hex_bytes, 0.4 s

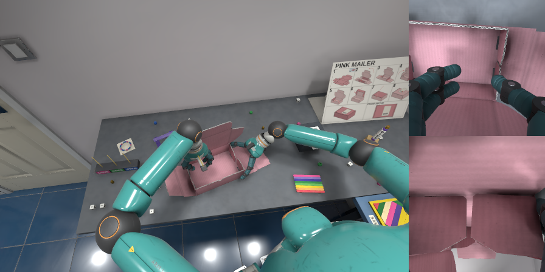R 99 818 410, -68 69 -24, 38 5 -92, 126, tips 0 -92 134, 12 74 147, -12 79 142. L -57 701 341, 4 100 3, -92 5 -38, 36, tips 0 26 146, 12 -27 147, -12 -29 147. Base. Camera 848, -4 83 56, 100 5 0

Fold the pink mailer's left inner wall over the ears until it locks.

80080080080080080000080080F80A8007E98048007F280E7D6CB17E69437A2804CF98007E37F98008147FA80081F7F8800800800
